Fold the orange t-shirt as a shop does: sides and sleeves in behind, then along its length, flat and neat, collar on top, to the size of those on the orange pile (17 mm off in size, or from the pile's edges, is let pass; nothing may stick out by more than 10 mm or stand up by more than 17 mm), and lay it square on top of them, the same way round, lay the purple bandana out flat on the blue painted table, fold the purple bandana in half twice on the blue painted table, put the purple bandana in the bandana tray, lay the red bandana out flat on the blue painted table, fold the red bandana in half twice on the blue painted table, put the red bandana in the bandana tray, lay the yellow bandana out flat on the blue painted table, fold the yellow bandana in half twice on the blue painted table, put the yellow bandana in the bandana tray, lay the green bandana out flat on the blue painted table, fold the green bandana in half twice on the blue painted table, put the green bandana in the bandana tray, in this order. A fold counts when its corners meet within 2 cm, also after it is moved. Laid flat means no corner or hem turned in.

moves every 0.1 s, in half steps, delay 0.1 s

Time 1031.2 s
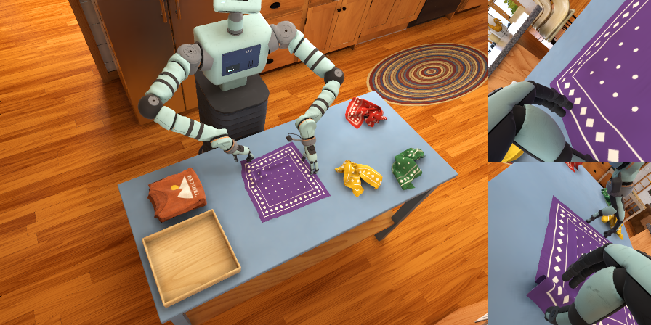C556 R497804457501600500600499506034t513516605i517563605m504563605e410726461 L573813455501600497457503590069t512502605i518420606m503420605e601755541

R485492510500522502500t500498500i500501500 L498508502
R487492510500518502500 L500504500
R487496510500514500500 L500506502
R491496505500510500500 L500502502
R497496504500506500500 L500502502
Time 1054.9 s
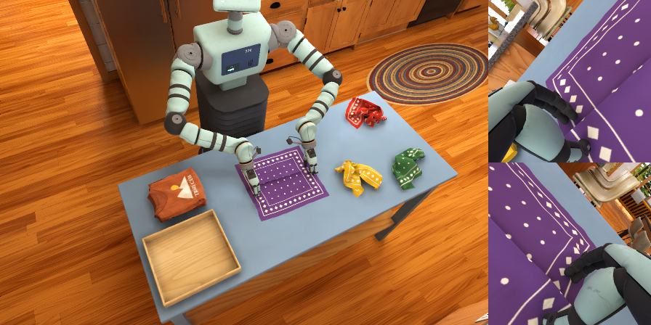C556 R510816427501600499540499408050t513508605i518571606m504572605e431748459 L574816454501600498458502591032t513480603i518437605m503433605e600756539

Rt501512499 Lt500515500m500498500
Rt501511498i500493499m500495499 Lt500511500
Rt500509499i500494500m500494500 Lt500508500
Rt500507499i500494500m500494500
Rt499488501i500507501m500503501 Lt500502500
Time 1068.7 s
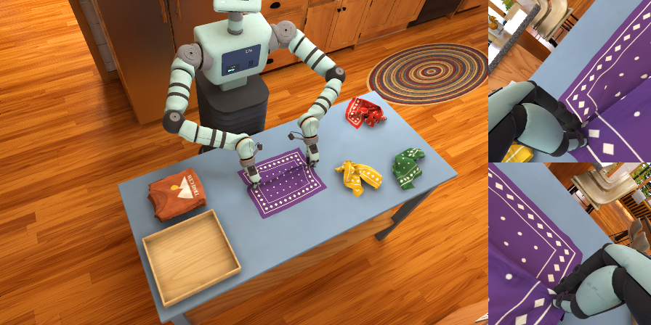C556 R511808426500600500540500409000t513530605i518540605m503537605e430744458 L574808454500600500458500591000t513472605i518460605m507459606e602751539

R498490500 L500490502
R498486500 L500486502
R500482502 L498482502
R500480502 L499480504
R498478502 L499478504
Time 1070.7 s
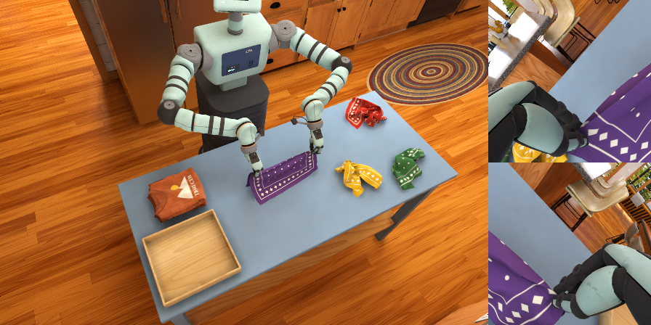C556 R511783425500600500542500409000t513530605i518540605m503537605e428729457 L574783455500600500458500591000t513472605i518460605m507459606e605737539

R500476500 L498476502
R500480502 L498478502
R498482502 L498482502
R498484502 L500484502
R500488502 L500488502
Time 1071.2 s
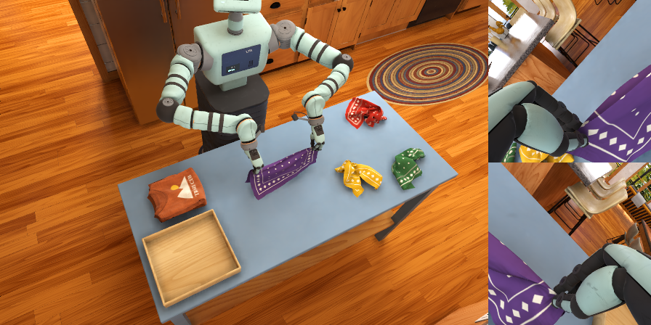C556 R511778425500600501542501409000t513530605i518540605m503537605e427726457 L573778455500600500458500591000t513472605i518460605m507459606e606734539

R500492502 L498492502
R498494502
hold
hold
hold
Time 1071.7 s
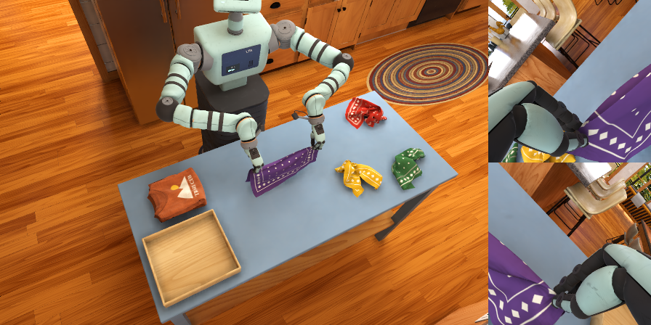C556 R511776425500600501542501409000t513530605i518540605m503537605e427725457 L573777455500600500458500591000t513472605i518460605m507459606e606734539

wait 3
R499500504 L499500504
R499502506 L499502506
R497506508 L497506508
R495510511498498500500 L496510513
R493512511 L494512515
R494514513 L492512515500498498500
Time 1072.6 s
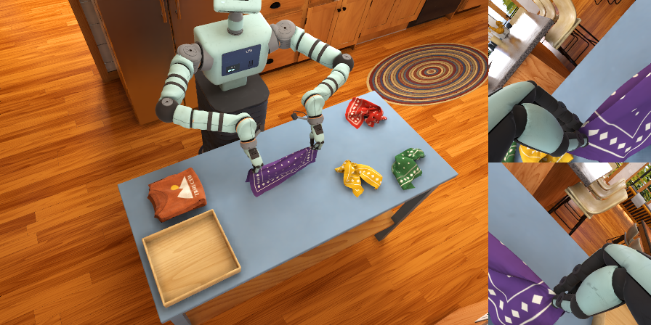C556 R511779426500600500543500410000t513530605i518540605m503537605e427726457 L573779456500600500458500591000t513472605i518460605m507459606e606735540

R494514515500498498500 L492512513
R494514515 L492514513
R494512513 L494512515
R494510513496500499500 L494510515498500500500
R492510515494500499500 L494510515494500499500
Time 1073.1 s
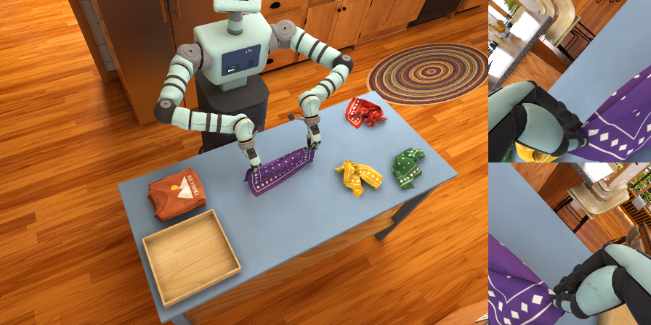C556 R509783430500600500544500410000t513530605i518540605m503537605e425728457 L571783460501600500457500590000t513472605i518460605m507459606e607737541

R492510517496500497500 L492510515494500497500
R492510515494500497500 L492510515494500497500
R492510515492500497500 L492510515494500497500
R492510517494500497500 L492512517494500497500
R492512517494500497500 L492512519491500495500
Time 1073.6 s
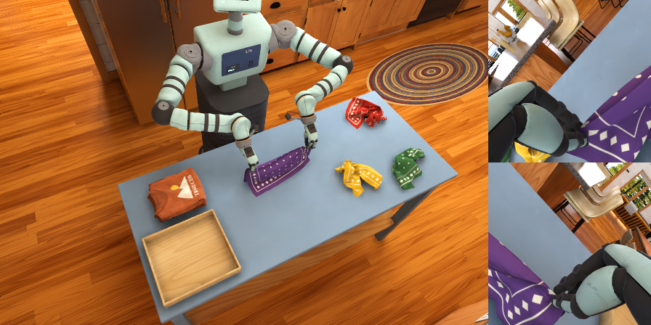C556 R507787433503600493544493410000t513530605i518540605m503537605e422731458 L569786463503600494457507590000t513472605i518460605m507459606e608740544

R492514519492500497500 L492512519491500495500
R490512519491500495500 L490514519494500497500
R488514520491500495500 L490514519492500497500
R489514522491500495500 L491514521489500495500
R491514523489500495500 L489514524489500495500
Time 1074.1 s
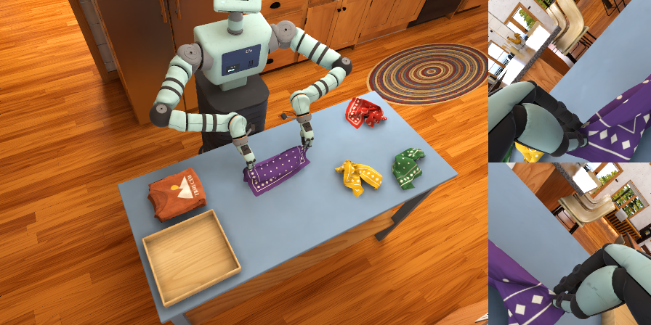C556 R505791437507599486543484411000t513530605i518540605m503537605e419736459 L567791468507599486457515589000t513472605i518460605m507459606e609744547

R491516523489500495500 L489516524491500495500
R489516524489500495500 L489516524491500495500
R489516524489500495500 L489516524489500495500
R489516524489500495500e495518505 L489516522489500495500e497520508
R489516524489500495500 L489516522489500493500e497520508
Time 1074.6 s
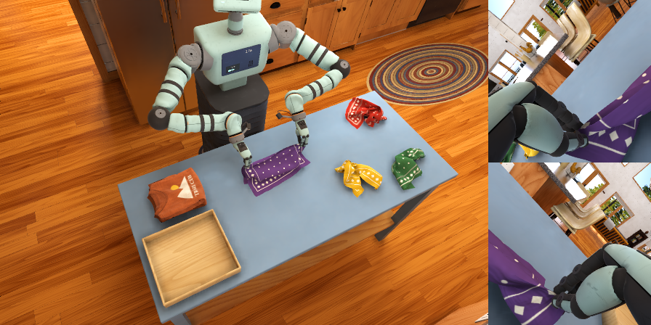C556 R503796443512596476542474413000t513530605i518540605m503537605e416742461 L565796473511597477458526587000t513472605i518460605m507459606e609751550

R489518524489500495500 L489518524489500493500e495526511
R489520526489500495500 L487520526489500495500e496528513
R487520526487500494500 L487520528487500494500
R485522528487500494500 L488522530487500494500
R486524530487500494500 L486524530487500494500
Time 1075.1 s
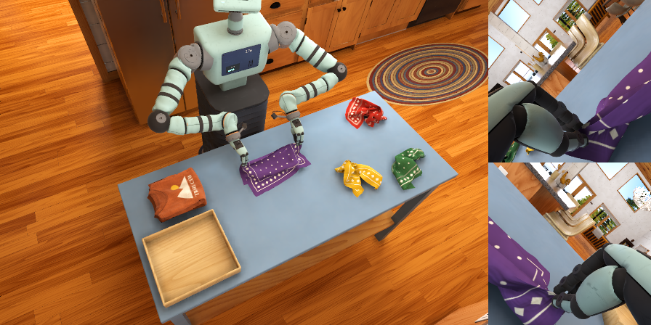C556 R500801448516593467541464416000t513530605i518540605m503537605e414750463 L562801479516593468460536584000t513472605i518460605m507459606e608758554

R486524530487500494500 L486524530487500494500
R486522530487500494500 L485522528485500494500
R487522528487500494500 L485522528485500494500e490528513
R487522526487500494500 L487520526487500494500
R487520524487500496500 L489518524489500493500
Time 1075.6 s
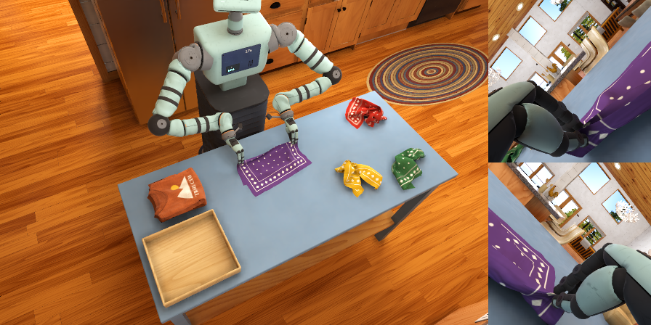C556 R496808456522586455538450422000t513530605i518540605m503537605e411760468 L558808487522586454462551578000t513472605i518460605m507459606e605767559

R491516521489500495500 L491516521491500495500
R492512517491500495500 L492514517494500497500
R493508511 L494510513494500497500
R495504509498500498500e502502502 L497504508
hold
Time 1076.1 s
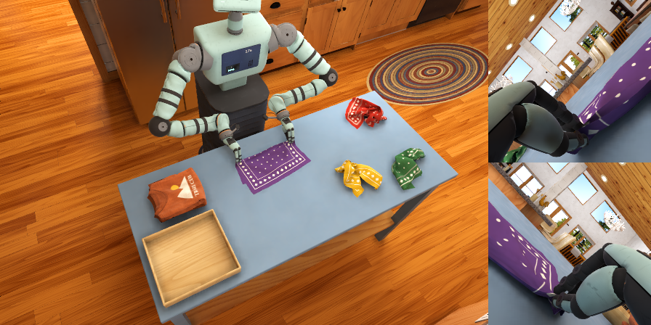C556 R494813461526581448535442427000t513530605i518540605m503537605e410767472 L556813491526581447465558573000t513472605i518460605m507459606e602773562

R500498502
hold
hold
hold
hold
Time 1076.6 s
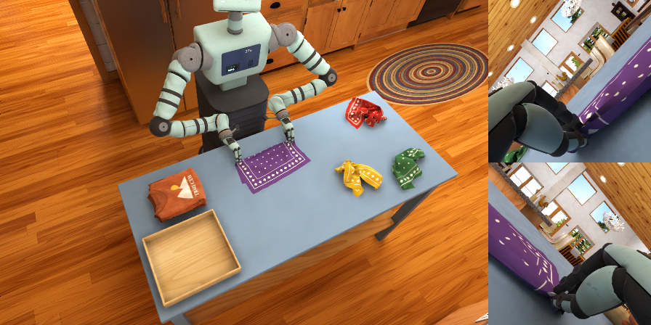C556 R494813461526581447535441427000t513530605i518540605m503537605e410767472 L556813492526581447465559573000t513472605i518460605m507459606e602773563

hold
Rt502515494i498493497m501501499
Rt500501498i500507500m500511501
Rt500491500i500516501m500518501
Rt501489500i500517501m500522502
Ri500516500m500513500
Ri500507500m500507500
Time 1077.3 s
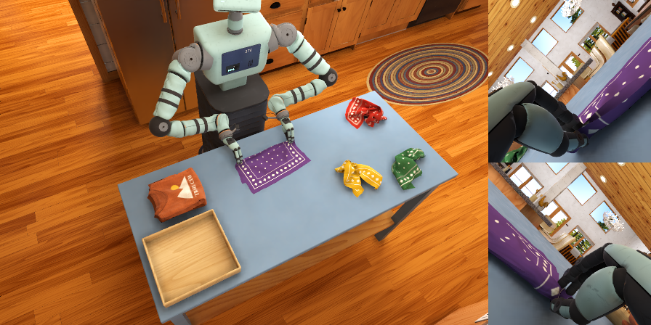C556 R494813461526581447535441427019t513523604i518554606m503555606e410767472 L556813492526581447465559573000t513472605i518460605m507459606e602773563

Rt500498500m500501499
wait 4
Rt500501500
hold
hold
R500496502498500500500
hold
hold
Rt500499500i500501500m500501500
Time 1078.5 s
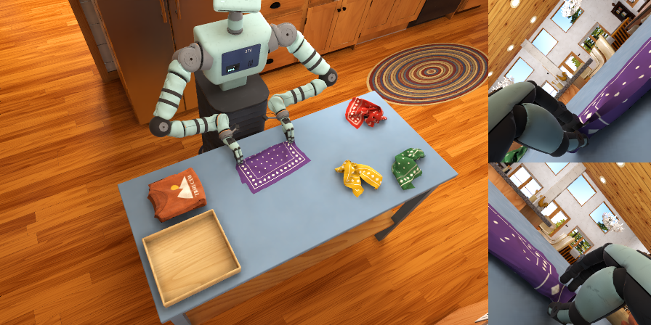C556 R494813461526581447535441428026t513520604i518559606m503558605e410767472 L556813492526581447465559573000t513472605i518460605m507459606e602773563

R497496504
R495496509502498502500
R496496513m500501500
R494496515502500502500
R492496515
R492496515504500501500
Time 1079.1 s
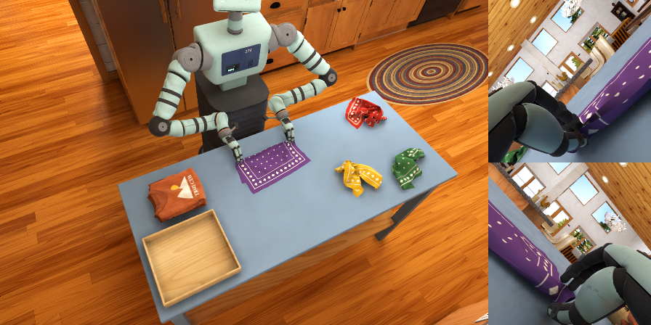C556 R493813464525582448537442427027t513519604i518560606m503560605e409767473 L556813492526581447465559573000t513472605i518460605m507459606e602773563

R494496513504500501500
R495494509504500501500t500497500i500503500m500503500
R499488504506500503500t500496500i500504500m500504500
R500480500507498505500t500496500
R502472498509498505500e502472484
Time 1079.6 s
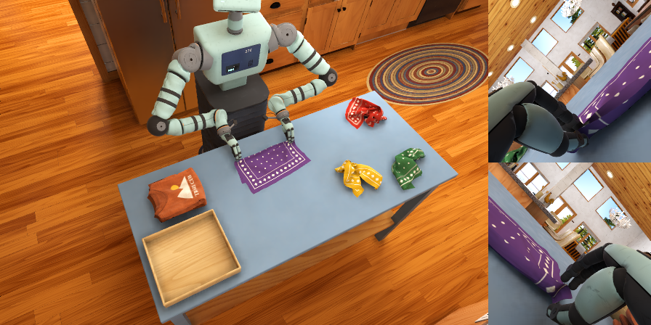C556 R491812466524584452538446424031t513518604i518562606m503562605e408767473 L556813492526581447465559573000t513472605i518460605m507459606e602773563

R503464496511498505500
R503460494511496507500
R505462491511496507500
R505470491513496506500
R505478491513496506500t500497500i500502500m500502500
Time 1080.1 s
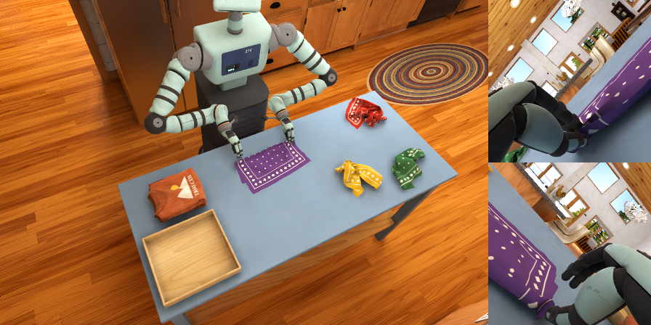C556 R492803465520590461543456421036t513515604i518564606m503564605e407758469 L556813492526581447465559573000t513472605i518460605m507459606e602773563

R505486489511494507500t500492500i500508500m500508500
R504494487509490507500t500489500i500510500m500510500
R506498483507490507500e500460486
R507496479509490507500t500495500
R509496475509488507500
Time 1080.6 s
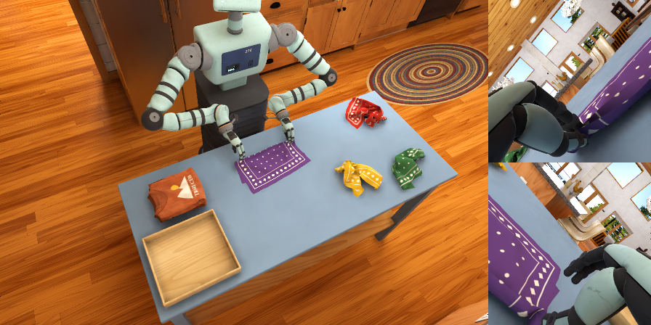C556 R494801461516595472551467420053t513506604i518572606m503572605e407749465 L556813492526581447465559573000t513472605i518460605m507459606e602773563

R510496470509488507500
R510498469509488509500
R510498469511488509500
R510496467511488507500
R512496464509488507500
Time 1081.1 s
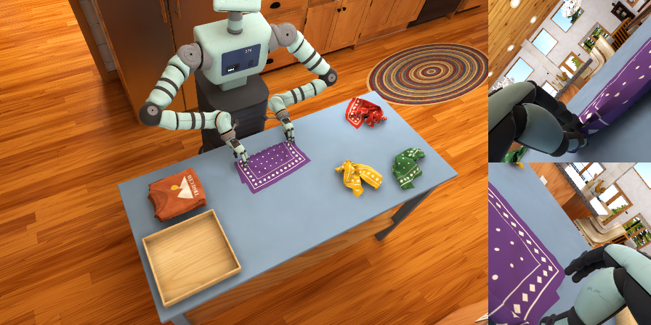C556 R496801453511598483562479424057t513504604i518574606m503574605e408739463 L556813492526581447465559573000t513472605i518460605m507459606e602773563

R512496464509488507500
R510498467509488507500e517472492
R510498469507490507500
R510496470507490507500
R509496473507492505500
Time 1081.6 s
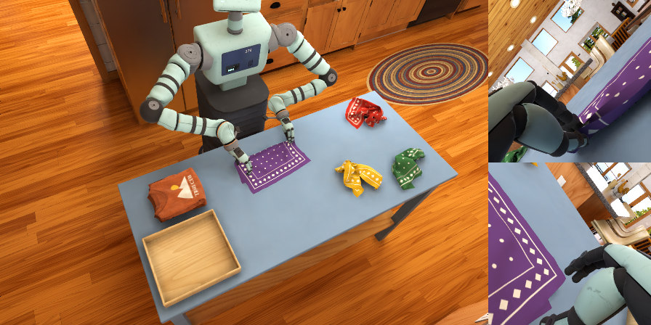C556 R499801443506600492571490430057t513504604i518574606m503574605e411732461 L556813492526581447465559573000t513472605i518460605m507459606e602773563

R507496475505492505500
R506498481504494503500
R506498485504496501500
R505496489502496502500
R501496494
